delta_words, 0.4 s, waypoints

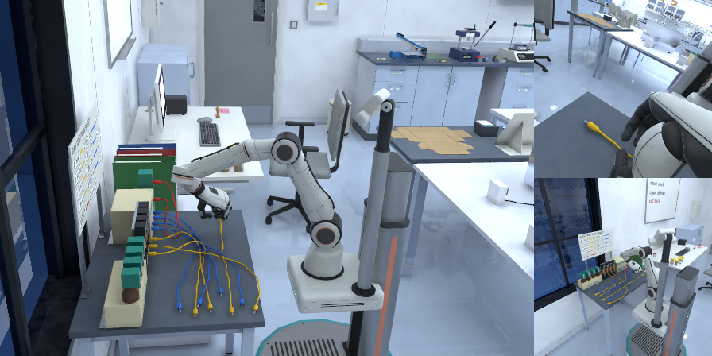R -178 1052 1981, -6 97 24, 96 -1 29, 5, tips 24 48 154, 25 86 157, 9 61 105, -14 57 94, -31 56 84. Base. Camera 1109, 2 40 92, 100 -4 0

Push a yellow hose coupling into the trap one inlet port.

R right 24 down 10 away 36 cw 9 tipleft 1 open 1t499500500i500500500m500501499r500500500l500500500 B500500500
